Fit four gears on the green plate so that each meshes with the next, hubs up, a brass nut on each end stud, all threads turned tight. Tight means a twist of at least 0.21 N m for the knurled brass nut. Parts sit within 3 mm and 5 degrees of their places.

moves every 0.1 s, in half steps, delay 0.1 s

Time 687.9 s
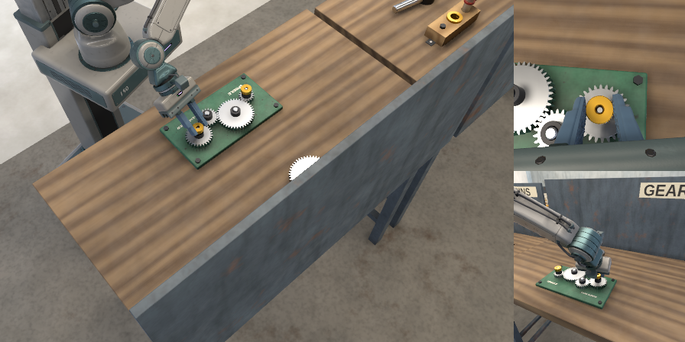C559 R464770442548580463439500421044e466683536

hold
hold
hold
R500500502503498505500
R499500504511490515500
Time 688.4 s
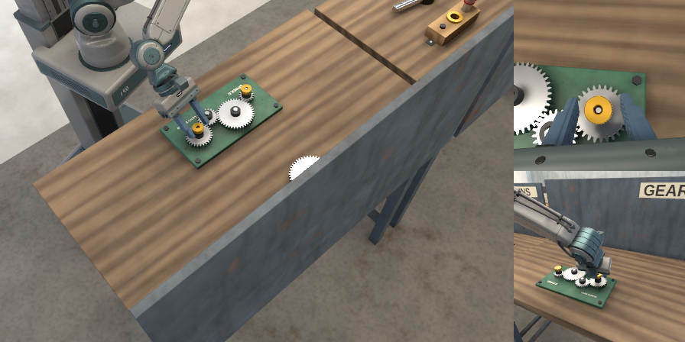C559 R464770442548580464439500421046e466683536

R501500504519474528500
R499502504522454539500e506500462
R497502504520436549500
R493504505515416554500
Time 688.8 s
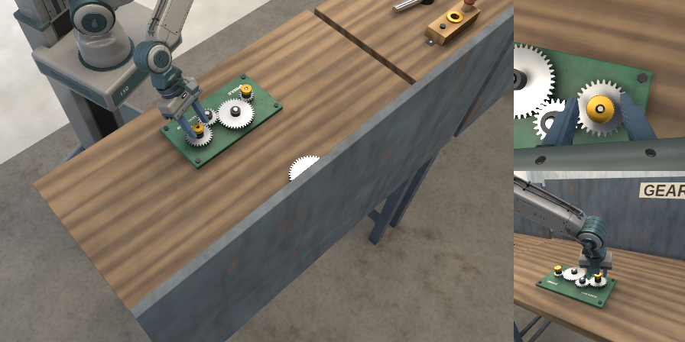C559 R464771443534593484459499409046e467683529

R491504502507400553500e519524475
R492504500499392543500e514520491
R496504501494388529500e500500502
R498502502495384513500
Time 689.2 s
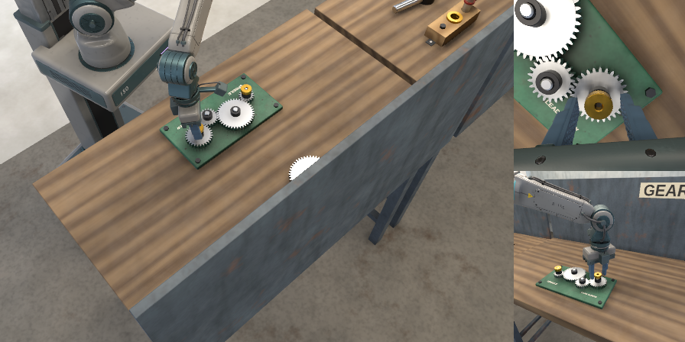C559 R463772443506600501520499402046e469686526

R500500500498382502500e472458488
R500500500500382498500
R500500502500382500500e467456483
R500500500500382500500
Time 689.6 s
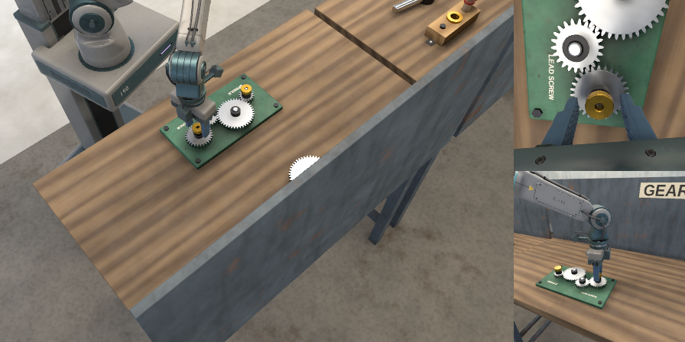C559 R463772443500600500586500450046e464679524

R498500500500382498500e462456478
R498500500500382498500
R500498500498382498500
R502498500498382498500e458462475
